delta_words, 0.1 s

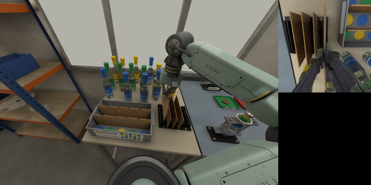R 135 334 342, 0 100 0, -99 0 10, 2. Base. Head 6 42. Camera 506, 0 67 74, 100 0 0

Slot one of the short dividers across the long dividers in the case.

R left 7 up 31 near 3 tipaway 0 close 2 B500500500 E500500
